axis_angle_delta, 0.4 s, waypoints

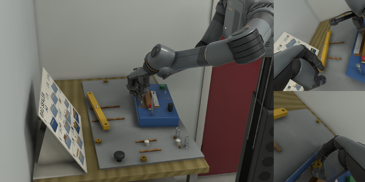R 500 -124 90, -1 0 -100, 36 -93 -1, 17, tips 16 30 123, 25 65 124, 6 63 124, -14 43 57. L 520 150 208, -1 0 -100, -82 57 1, 12, tips 16 -33 124, 25 -61 125, 6 -61 124, -13 -40 67. Base. Camera 591 1430 840, -4 -90 -44, -100 3 3

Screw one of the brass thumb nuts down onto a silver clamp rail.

right position: 0.2 0.0 0.4; rotation: 0.04 -0.11 0.99 4.3; gripper: 1.5; thumb: 0.0 0.0 0.0; index: 0.0 0.0 0.0; middle: 0.0 0.0 -0.1; ring: 0.0 0.0 0.0
left position: 0.1 0.1 -0.1; gripper: 1.2; thumb: 0.0 0.0 0.0; index: 0.0 0.0 0.0; middle: 0.0 0.0 0.0; ring: 0.0 0.0 -0.1
base: 0.0 0.0 0.0
